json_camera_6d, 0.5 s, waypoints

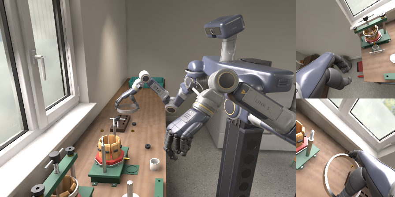R -136 64 1319, -1 95 30, -100 -1 -1, 96, tips 17 -25 117, 22 116 118, 4 116 120, -12 114 118, -28 109 99. L 89 158 584, -1 95 31, 93 -10 36, 16, tips 15 -31 125, 24 -63 125, 6 -63 125, -10 -41 66, -21 -39 60. Base. Camera 735, 1 -95 -31
{"right": {"position": [-0.136, 0.064, 1.319], "rotation": [0.004, 0.301, -0.954, -1.000, -0.007, -0.007], "gripper": 0.096, "thumb": [0.017, -0.025, 0.117], "index": [0.022, 0.116, 0.118], "middle": [0.004, 0.116, 0.120], "ring": [-0.012, 0.114, 0.118], "little": [-0.028, 0.109, 0.099]}, "left": {"position": [0.089, 0.158, 0.584], "rotation": [-0.372, -0.291, 0.881, 0.928, -0.105, 0.357], "gripper": 0.016, "thumb": [0.015, -0.031, 0.125], "index": [0.024, -0.063, 0.125], "middle": [0.006, -0.063, 0.125], "ring": [-0.010, -0.041, 0.066], "little": [-0.021, -0.039, 0.060]}, "base": [0.000, 0.000, 0.000]}

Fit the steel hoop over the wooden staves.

{"right": {"position": [-0.164, 0.065, 1.197], "rotation": [0.036, 0.294, -0.955, -0.999, 0.010, -0.034], "gripper": 0.096, "thumb": [0.010, -0.015, 0.120], "index": [0.020, 0.096, 0.124], "middle": [0.005, 0.099, 0.123], "ring": [-0.011, 0.102, 0.122], "little": [-0.028, 0.110, 0.099]}, "left": {"position": [0.089, 0.158, 0.583], "rotation": [-0.372, -0.292, 0.881, 0.928, -0.105, 0.357], "gripper": 0.017, "thumb": [0.015, -0.032, 0.125], "index": [0.024, -0.063, 0.125], "middle": [0.006, -0.063, 0.125], "ring": [-0.010, -0.041, 0.066], "little": [-0.021, -0.039, 0.059]}, "base": [0.000, 0.000, 0.000]}
